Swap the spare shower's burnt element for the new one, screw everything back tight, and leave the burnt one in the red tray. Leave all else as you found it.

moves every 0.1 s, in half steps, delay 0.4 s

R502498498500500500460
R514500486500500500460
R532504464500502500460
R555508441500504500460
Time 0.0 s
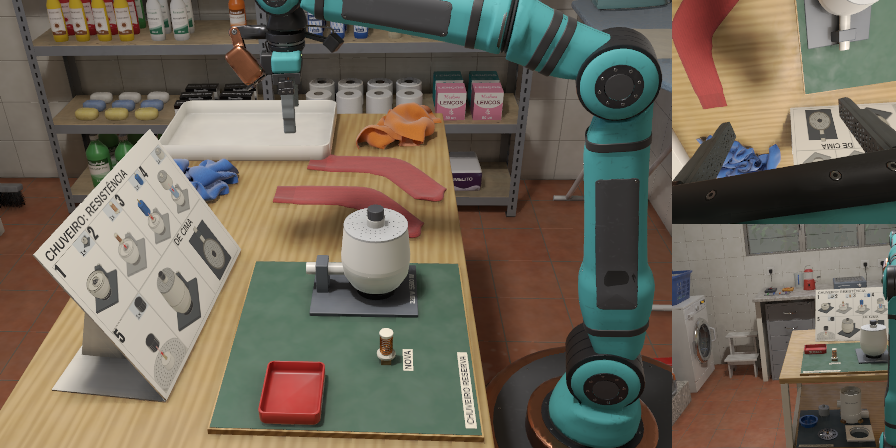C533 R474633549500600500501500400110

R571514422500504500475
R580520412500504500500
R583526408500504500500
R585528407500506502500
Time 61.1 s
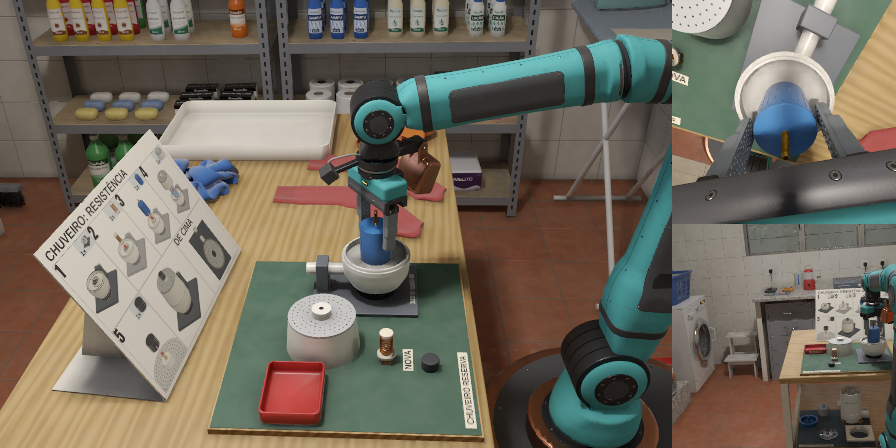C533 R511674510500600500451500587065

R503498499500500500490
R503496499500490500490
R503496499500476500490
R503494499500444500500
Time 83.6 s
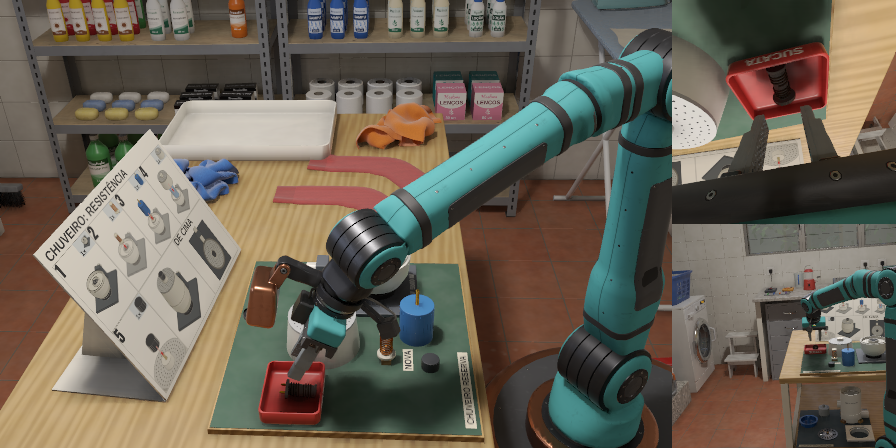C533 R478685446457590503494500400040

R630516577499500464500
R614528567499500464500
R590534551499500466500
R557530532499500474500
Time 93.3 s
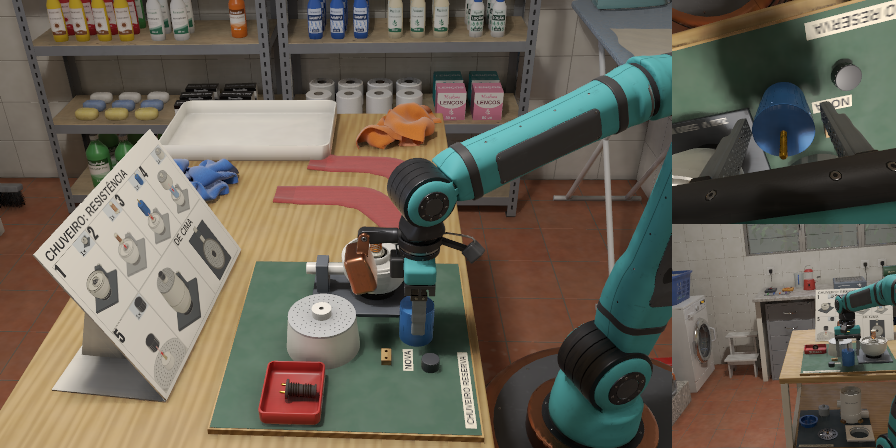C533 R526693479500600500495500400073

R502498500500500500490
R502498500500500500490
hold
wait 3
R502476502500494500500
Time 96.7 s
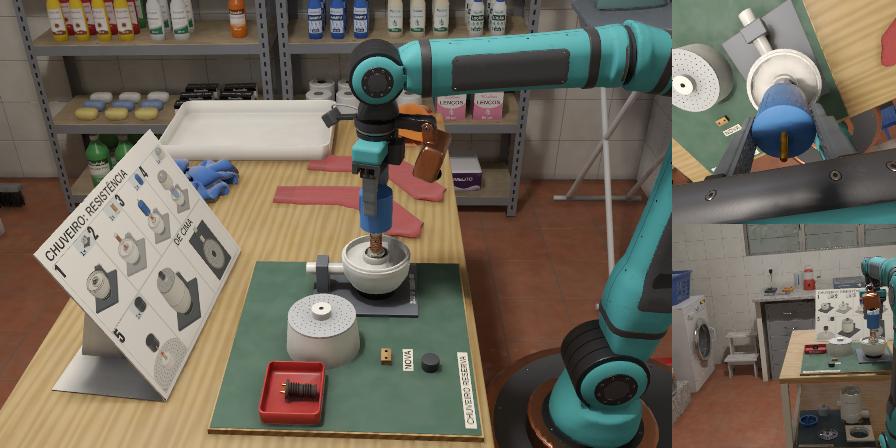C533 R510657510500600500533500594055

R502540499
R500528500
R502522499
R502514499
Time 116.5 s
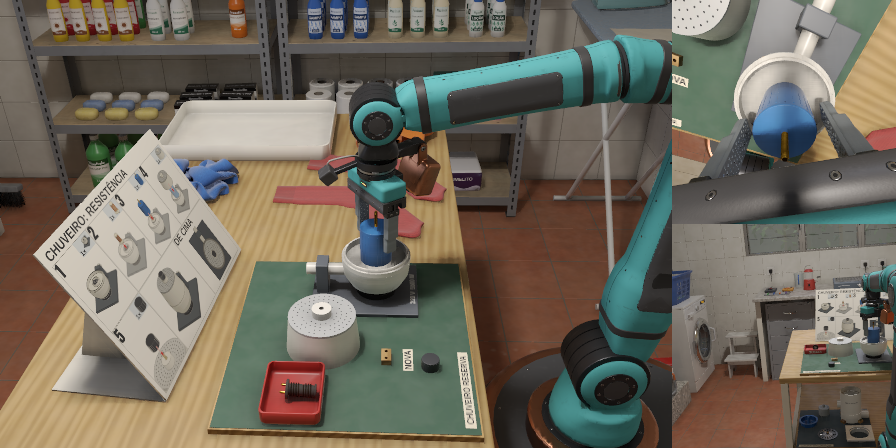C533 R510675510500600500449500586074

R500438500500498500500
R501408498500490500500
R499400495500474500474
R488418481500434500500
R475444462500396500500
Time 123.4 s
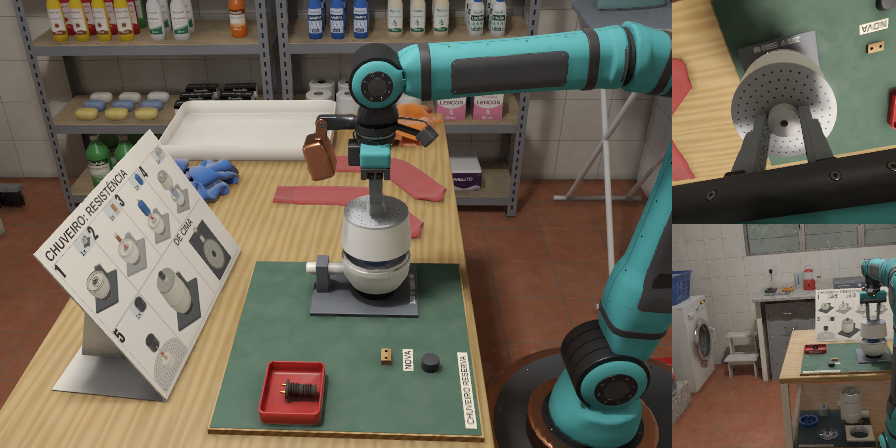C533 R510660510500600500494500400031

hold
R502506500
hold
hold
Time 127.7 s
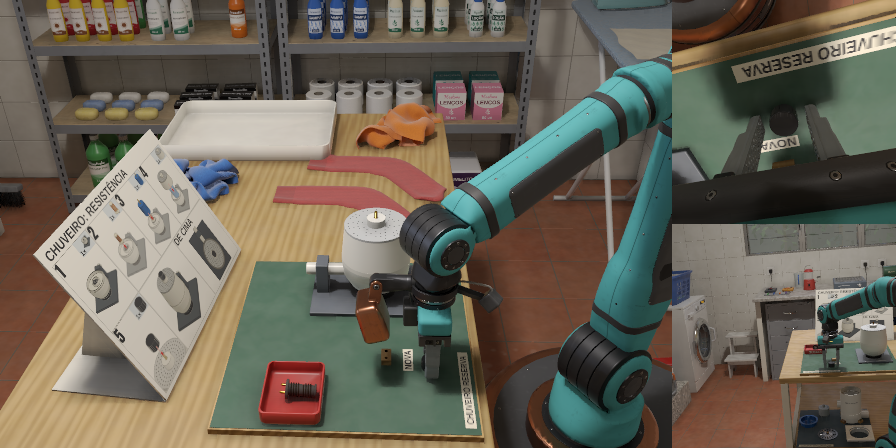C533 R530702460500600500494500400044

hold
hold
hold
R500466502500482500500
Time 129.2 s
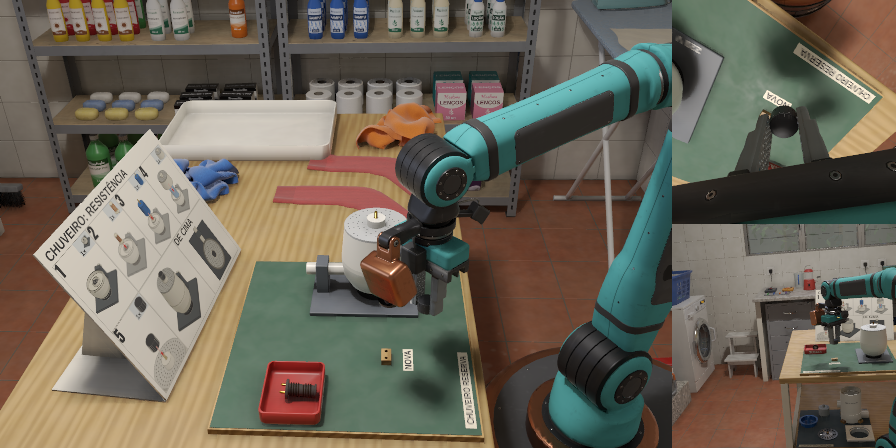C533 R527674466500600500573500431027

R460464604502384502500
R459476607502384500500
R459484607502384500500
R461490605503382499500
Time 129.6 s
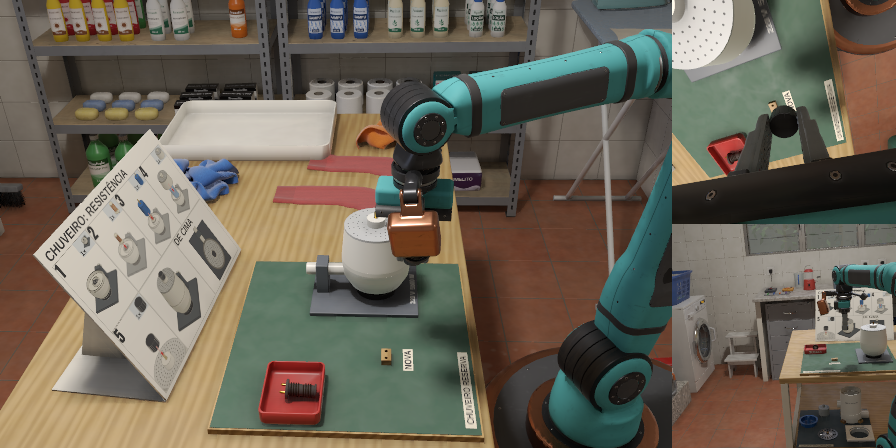C533 R522661479500600499600500492027

R466494594502380501500
R472496579503388500500
R483500552503422500500
R492500527503458501500
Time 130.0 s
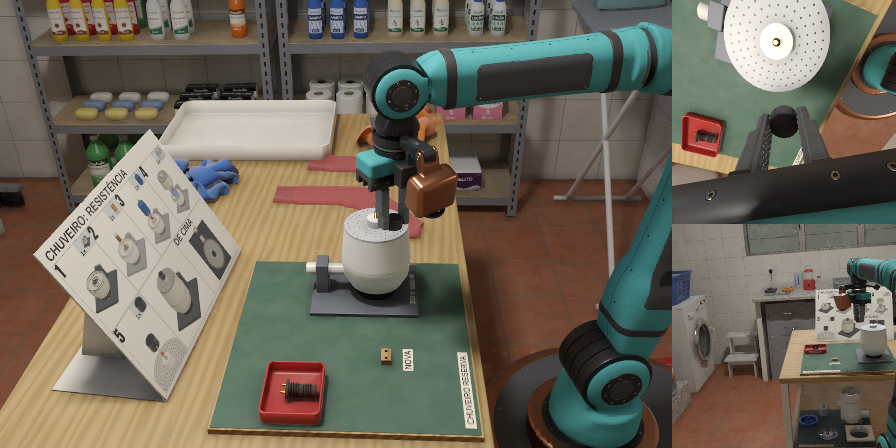C533 R516657496500600499584501554027

hold
hold
hold
R502512499
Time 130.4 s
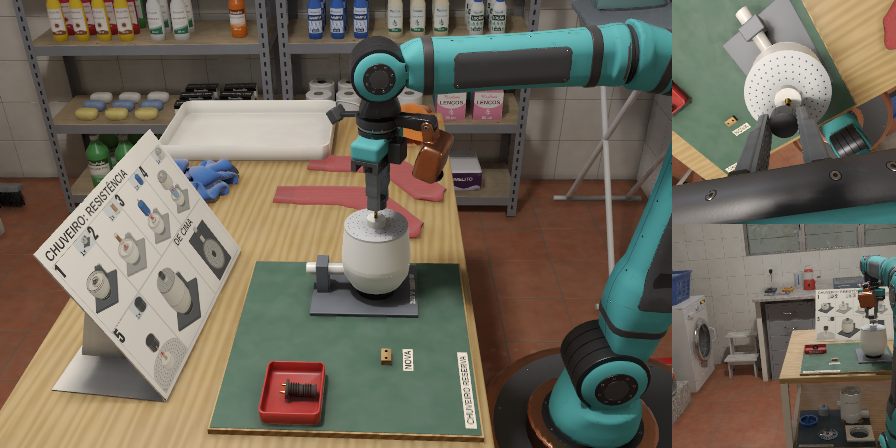C533 R511656509500600499538501592027

R502526499
R502534499
R502532499
R502520499
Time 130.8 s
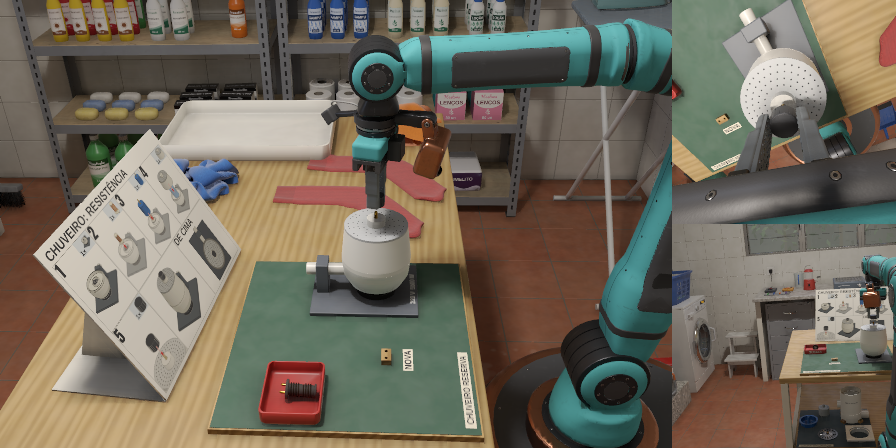C533 R510656511500600500532500595027

hold
hold
hold
R502502499500516500500
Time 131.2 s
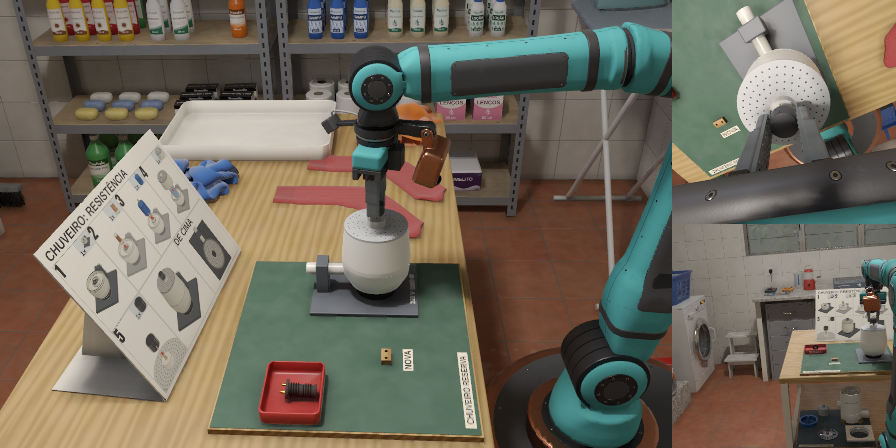C533 R510661510500600500532500595027

R502502499500538500500
R504502499500576500500
R504502498500608500500
R504502498500632500500
R503502498500642500500
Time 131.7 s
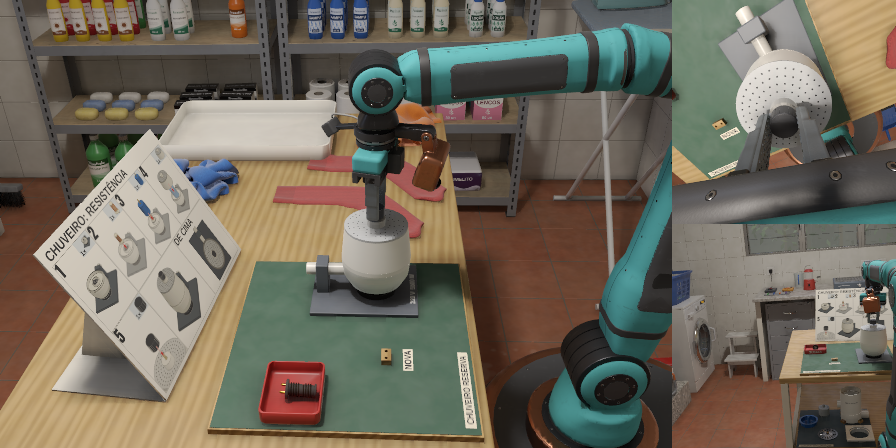C533 R510662510500600500533500594027

R501502499500646500500
R503502499500646500500
R503502499500646500500
R502502498500646500500
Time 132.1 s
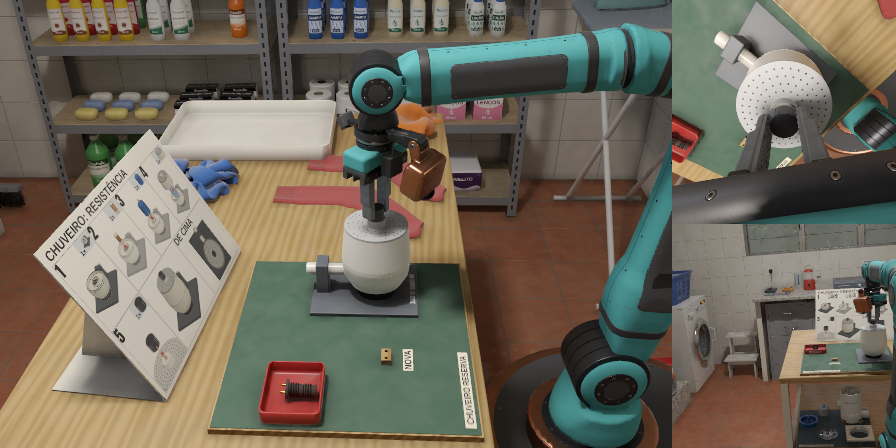C533 R510662510500600500574500567027

R502502498500648500500
R501502498500648500500
R502502499500648500500
R502502499500648500500
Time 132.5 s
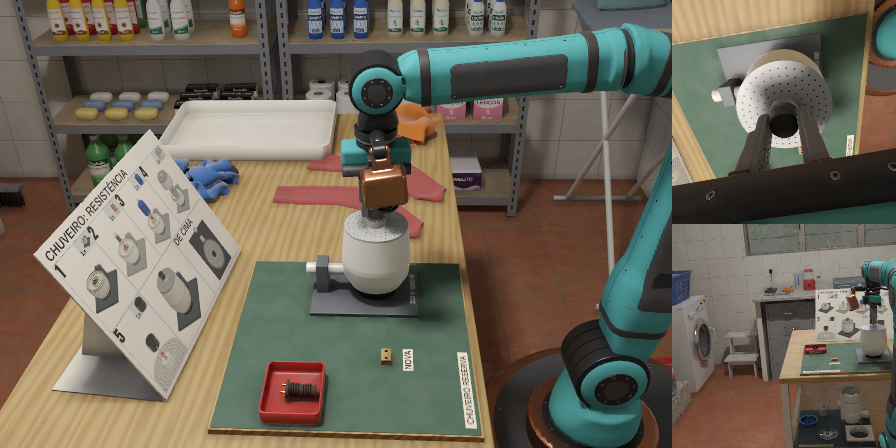C533 R510662510500600500600500493027

R501502498499646502500
R501502498500646500500
R502502499500646500500
R502502498500648500500
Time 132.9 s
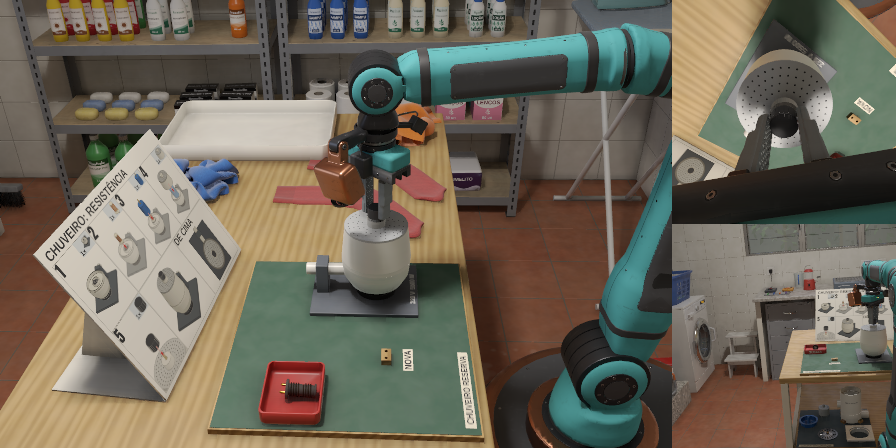C533 R510662510500600500563500422027

R502502498500648502500
R502502499500648500500
R502502499500648500500
R501502499500646500500
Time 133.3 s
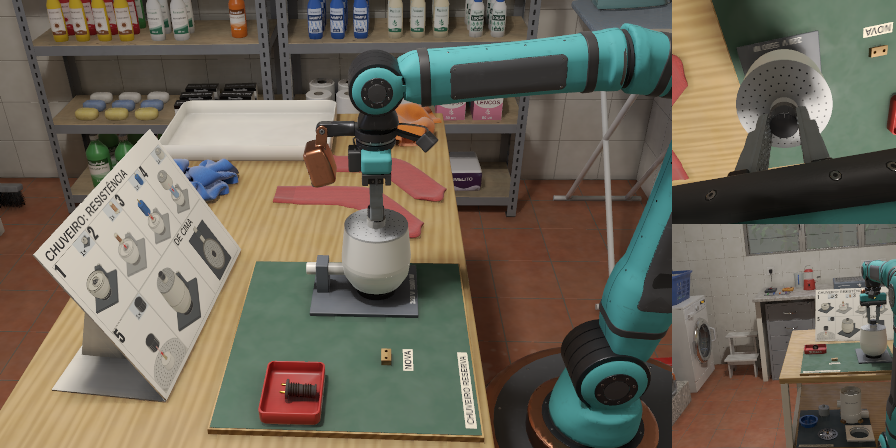C533 R510662510500600500488500401027

R501502498500646500500
R503502499500646500500
R502502500500648500500
R502502500500644500500
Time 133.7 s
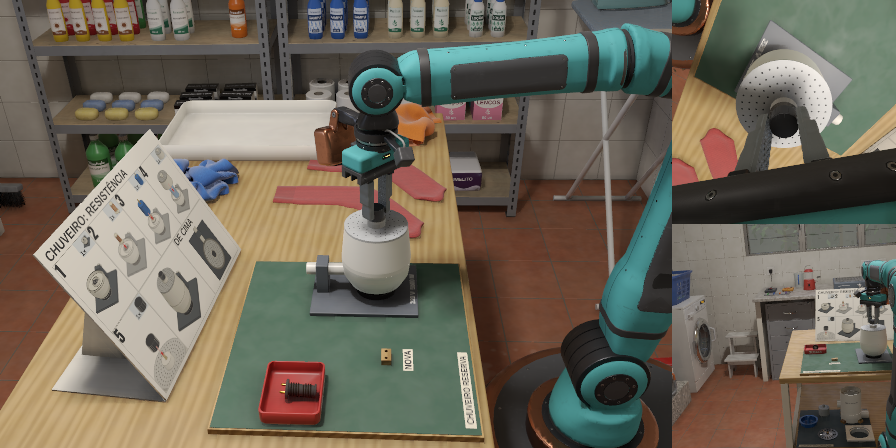C533 R510662510500600500419500441027

R502500500500618500500
R502498499500588500500
R502498499500552500500
hold
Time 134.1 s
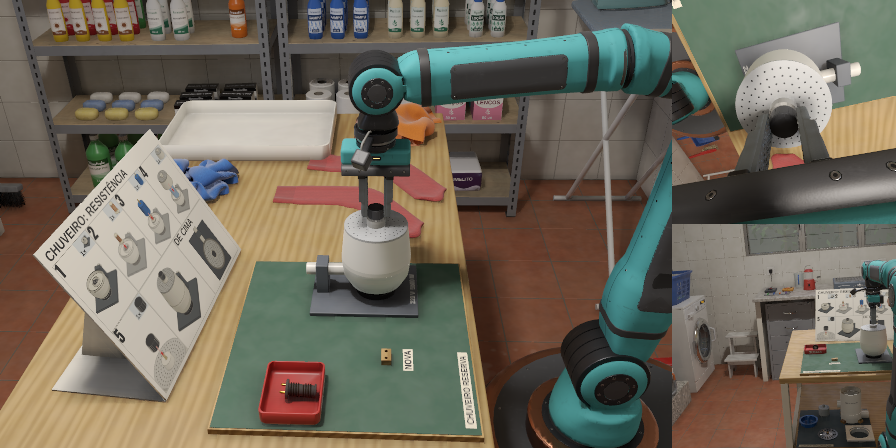C533 R510662510500600500402500518027

hold
hold
hold
R503498500500500500510
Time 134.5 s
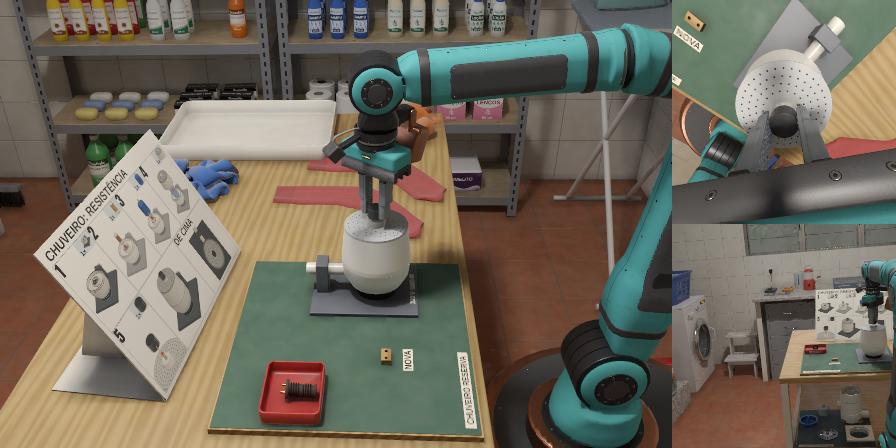C533 R510662510500600500426500567027

hold
hold
hold
R503498500500498500500
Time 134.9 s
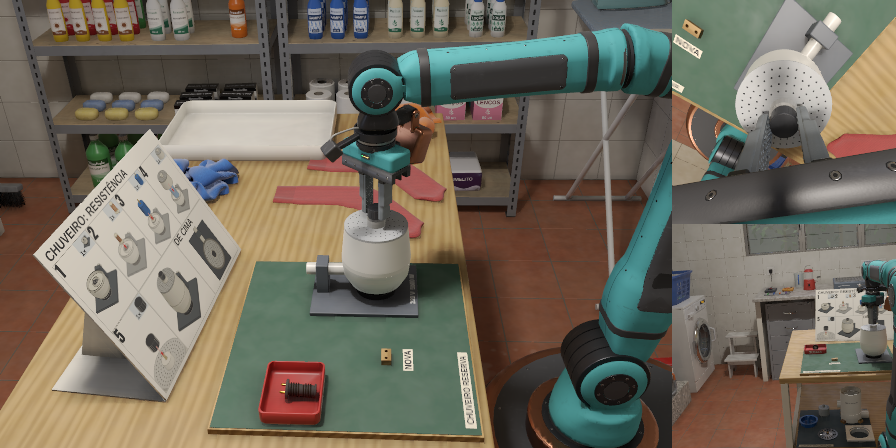C533 R510662510500600500429500570027

R501498499500484500500
R501498499500462500500
R501498499500424500500
R503498500500390500500
R503498501500366500500
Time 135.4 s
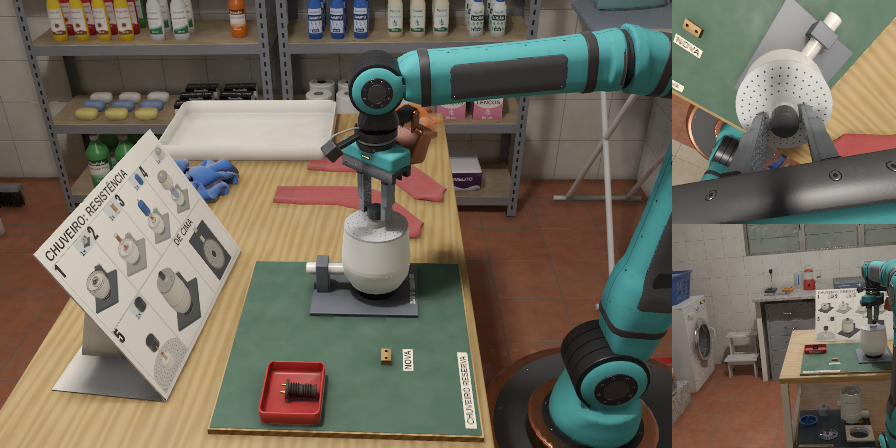C533 R510662510500600500429500570037

R503498501501354502500
R502498500500350502500
R502498500500350502500
R502498500500350500500
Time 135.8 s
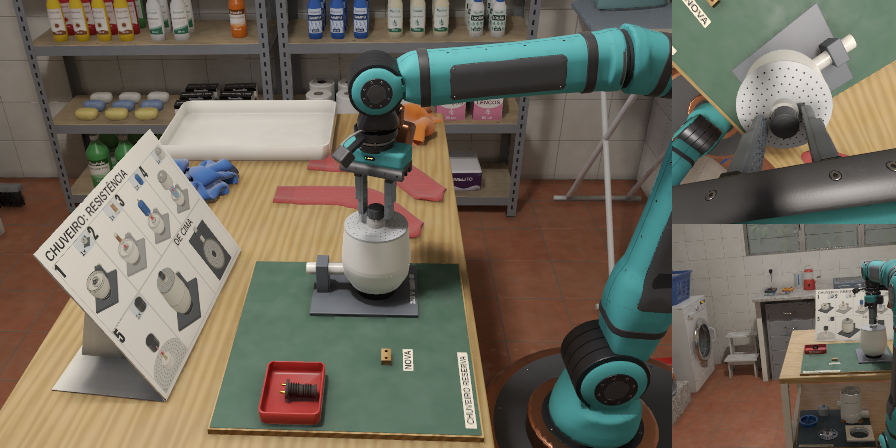C533 R510662510501600500406501534037

R502498501500350500500
R502498501500350500500
R503498500500350500500
R503498501500350500500
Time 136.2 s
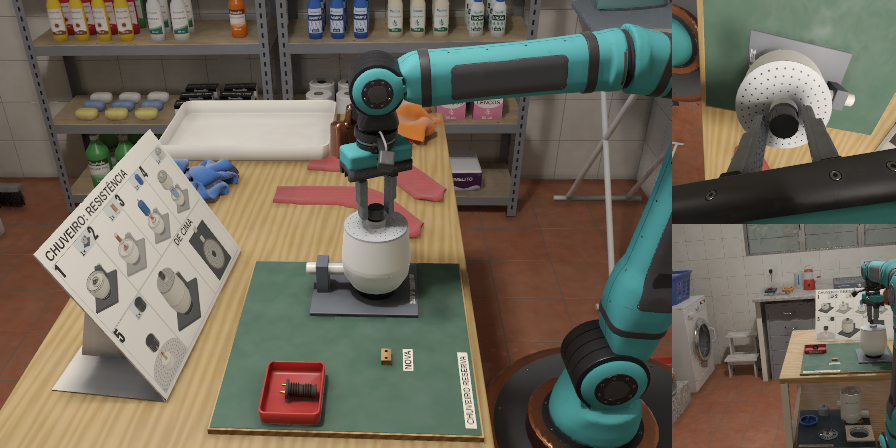C533 R510662510500600500411500454037

R502498499500350500500
R502498500498350500500
R502498500498350500500
R502498501500350500500
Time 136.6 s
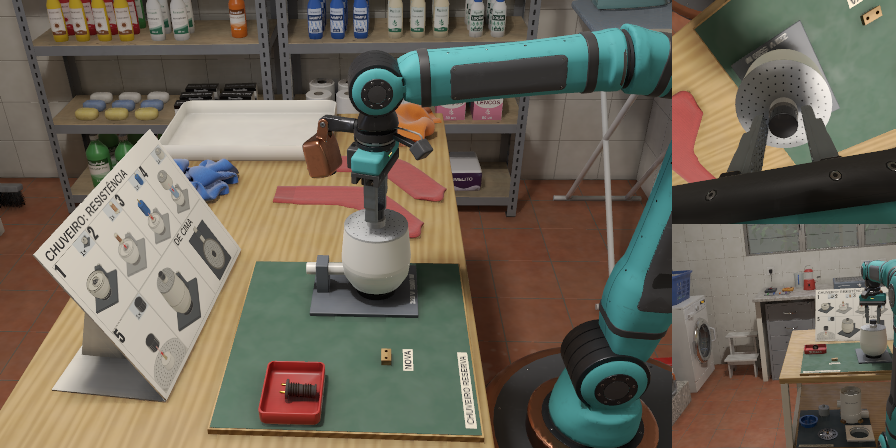C533 R510662510500600500475500403037

R502498501500350500500
R502498501500350500500
R503498500500350500500
R502498499500350500500
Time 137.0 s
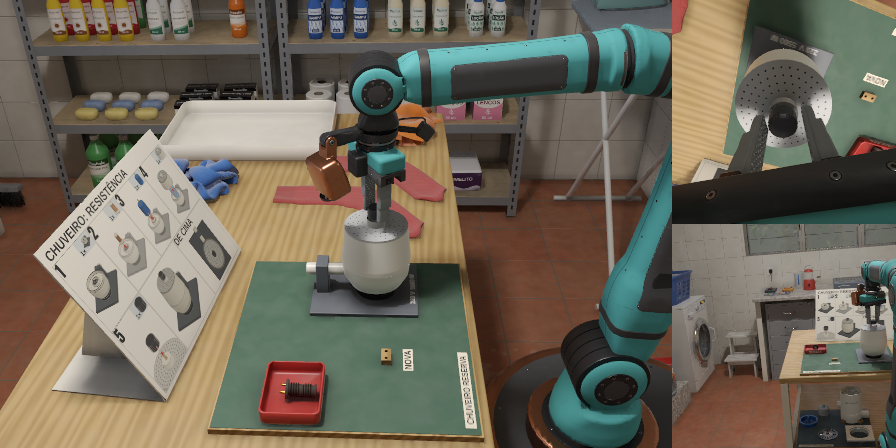C533 R510662510500600500555500416037

R502498499500350500500
R502498500500350500500
R502498500500350500500
R502498501500350500500
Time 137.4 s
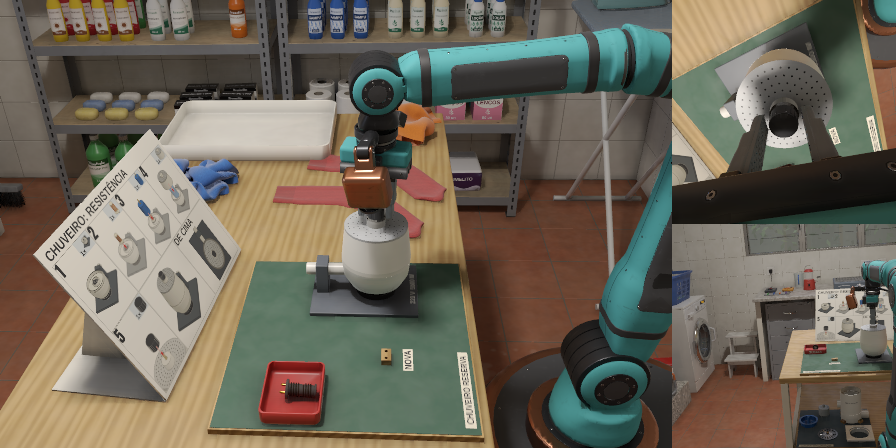C533 R510662510500600500599500485037

R500498500501358498500
R500498500501396499500
hold
R502498499500478500500
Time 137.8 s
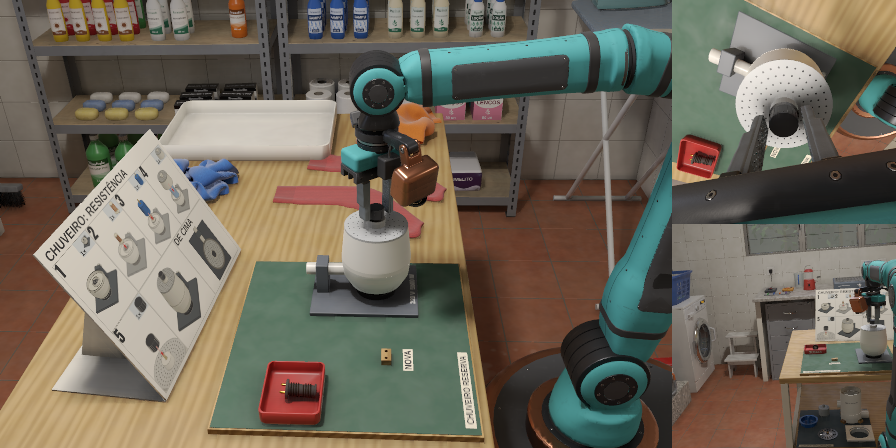C533 R510662510499600500578501563037

R504498501500494500463
hold
hold
R502498499
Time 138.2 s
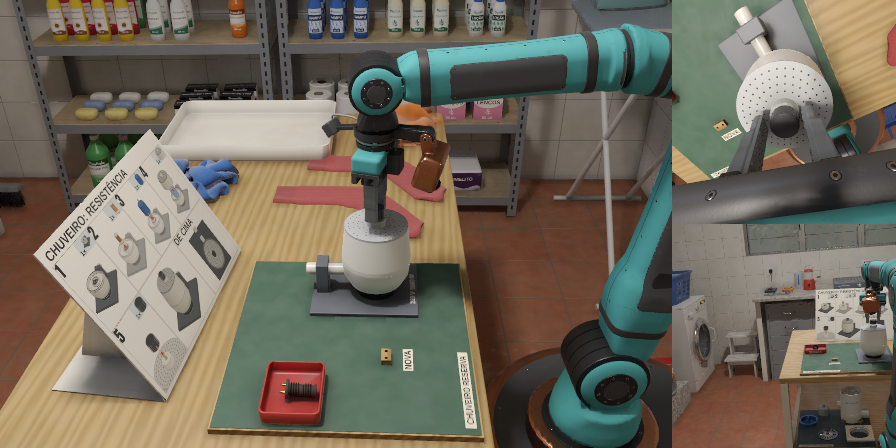C533 R510662510500600500533500594037

R502498499500504500500
R502498499500518500500
R502498499500538500500
R502498499500576500500
R502498499500610500500
R502498499500634500500
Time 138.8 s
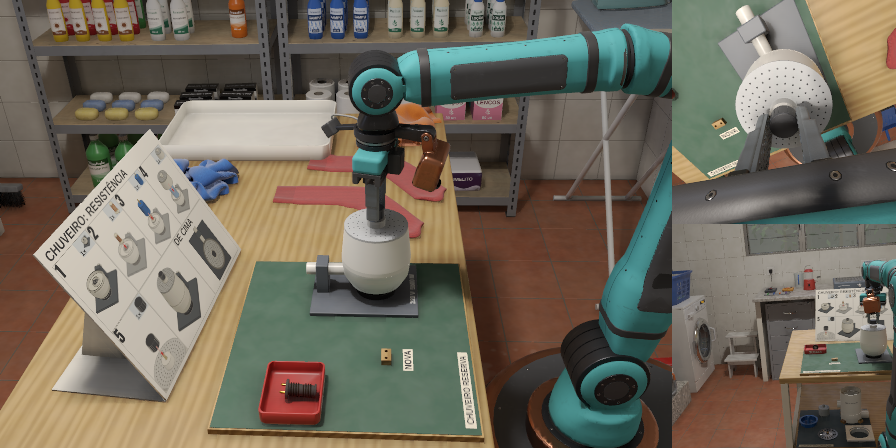C533 R510662510500600500532500595027

R502498499500644500500
R501498498500648500500
R503498499500650500500
R503498499500650500500
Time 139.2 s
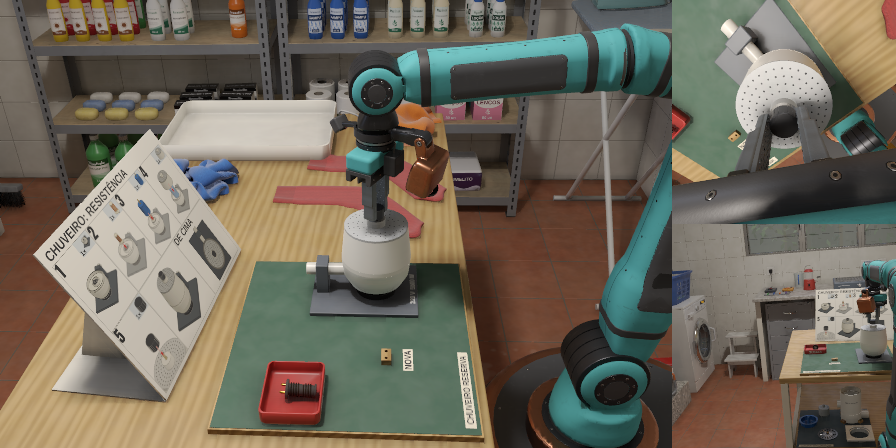C533 R510662510500600500562500579027

R502498498500650500500
R502498498500650500500
R502498499500650500500
R502498499500650500500
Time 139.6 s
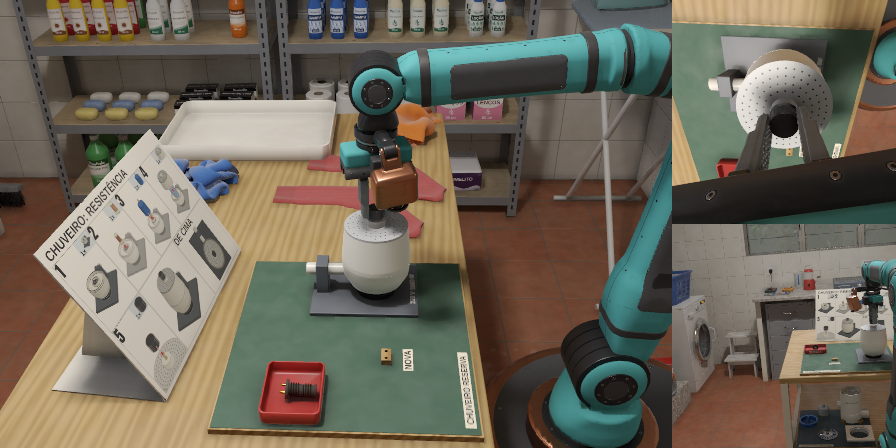C533 R510662510500600500600500510027

R501498499500650500500
R501498498500650500500
R503498499500650500500
R502498498500650502500
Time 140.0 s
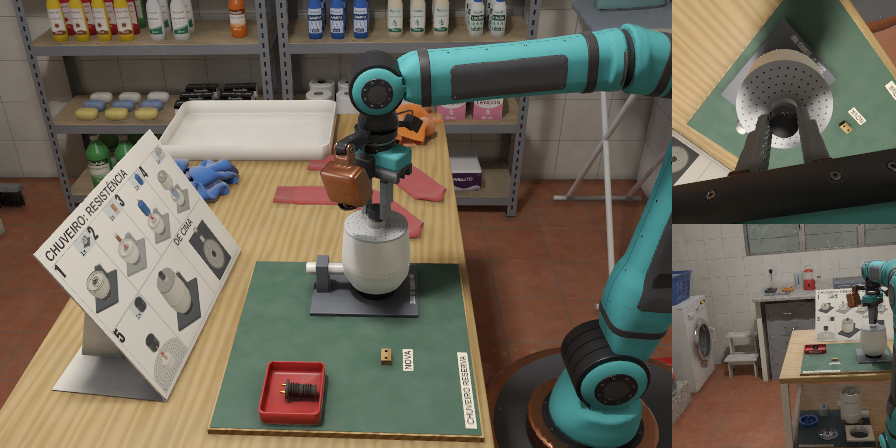C533 R510662510500600500574500433027

R502498498500652502500
R502498500498652500500
R502498499498650501500
R502498499498650501500
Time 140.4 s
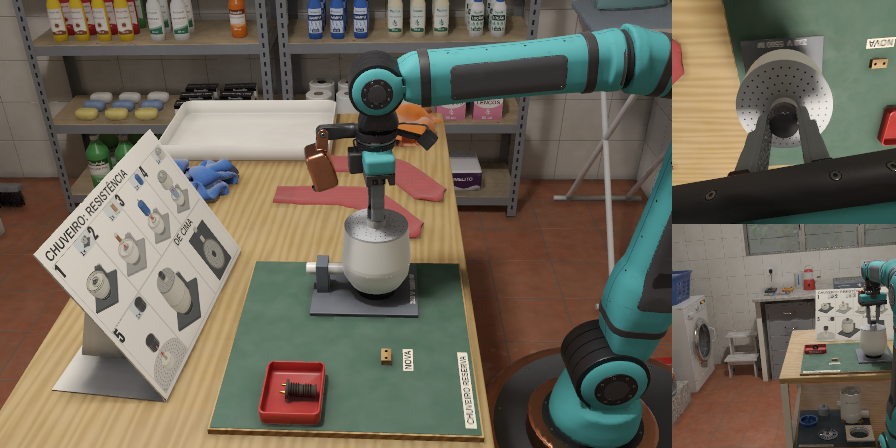C533 R510662510500600500500500400027

R501498499500650500500
R501498498500650500500
R503498499500650500500
R502498500500650502500
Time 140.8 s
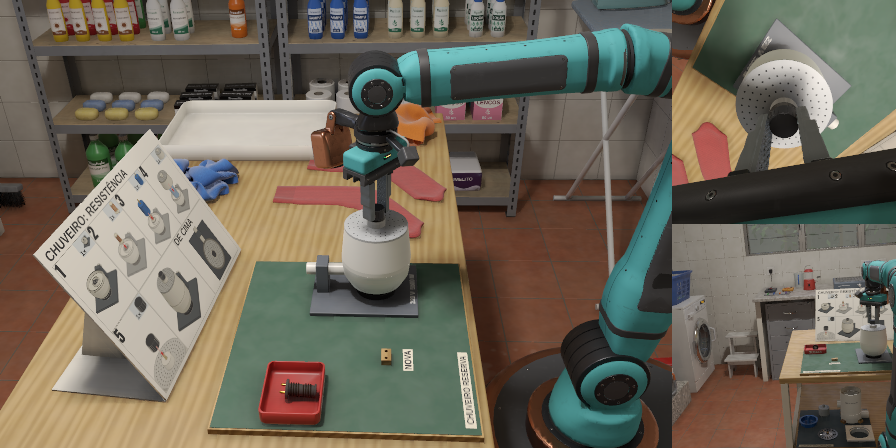C533 R510662510500600500425500434027

R502498500500642500500
R502498499500604500500
hold
R502498499500522500500
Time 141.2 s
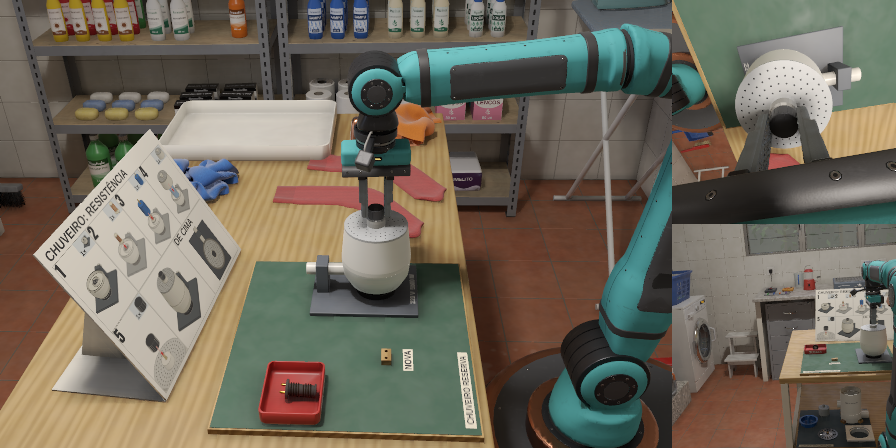C533 R510662510500600500401500511027

hold
hold
hold
R503498500500500500510
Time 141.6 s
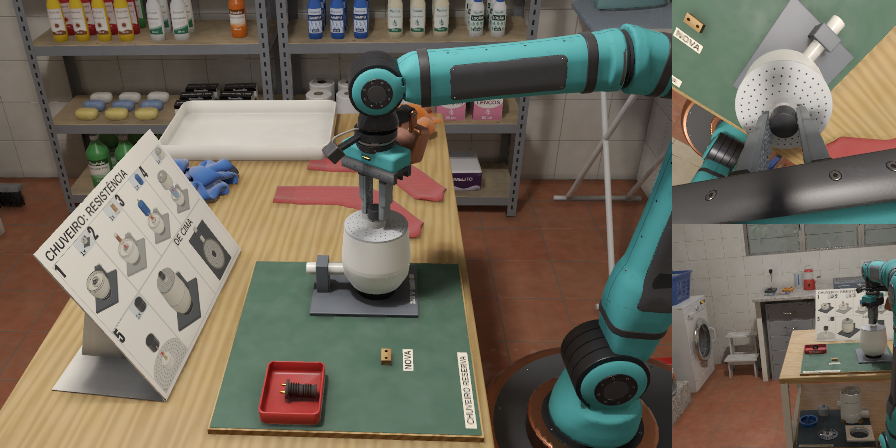C533 R510662510500600500427500568027

hold
hold
hold
R501498499501492501500
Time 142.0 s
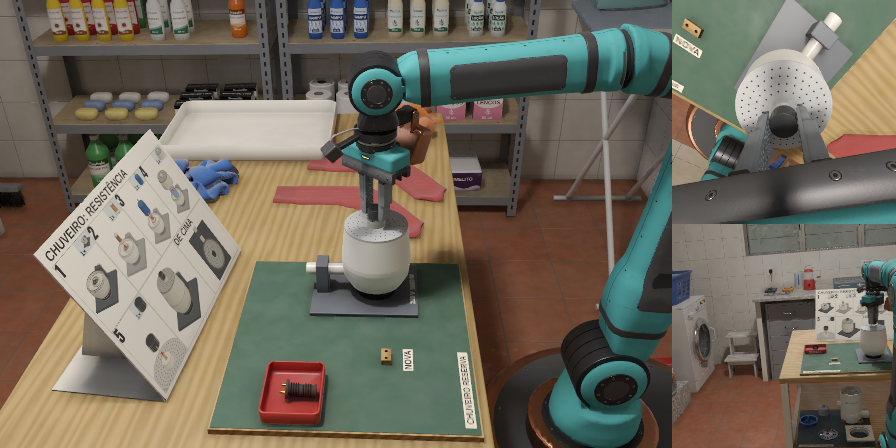C533 R510662510500600500429500570027

R501498499501476501500
R501498499500446500500
R503498500500406500500
R501498502500376500500
R503498501500358500500
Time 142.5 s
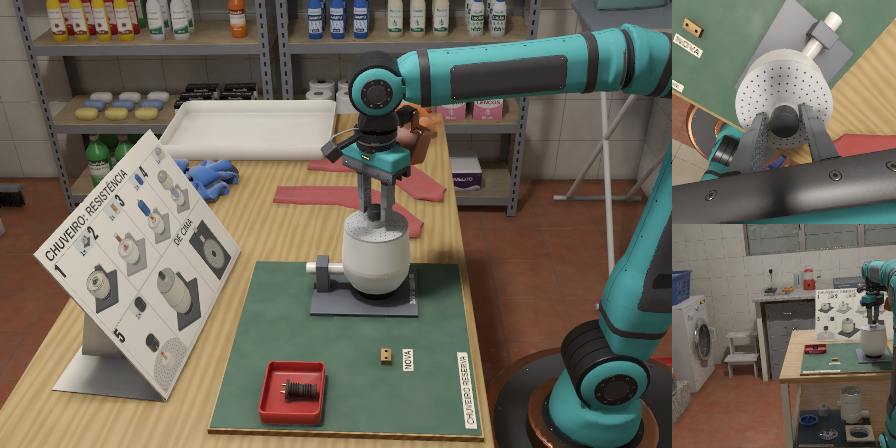C533 R510662510500600500428500570037

R503498501500352500500
R502498500500350500500
R502498500500350502500
R502498499499350502500
